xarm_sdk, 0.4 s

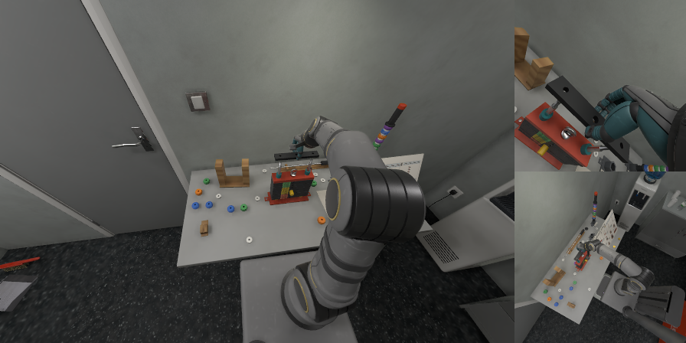R 508 -70 316, 0 0 -100, 100 1 0, 25, tips 13 19 105, 18 57 105, 3 57 105. Base. Camera 17 149 791, 66 -8 -75, -12 -99 0
arm.set_servo_cartesian([508.0, -70.4, 315.6, -179.8, -0.1, 90.5])
arm.set_gripper_position(266)
arm.move_thumb(12.8, 19.0, 104.6)
arm.move_index(18.1, 56.7, 105.2)
arm.move_middle(3.3, 56.9, 105.4)
base.move(0.0, 0.0, 0.0)

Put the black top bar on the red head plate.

arm.set_servo_cartesian([510.5, -76.5, 303.2, -180.1, 0.1, 90.6])
arm.set_gripper_position(114)
arm.move_thumb(13.6, 32.7, 101.6)
arm.move_index(17.5, 48.9, 103.2)
arm.move_middle(3.6, 52.0, 104.3)
base.move(-0.1, 0.2, 0.0)
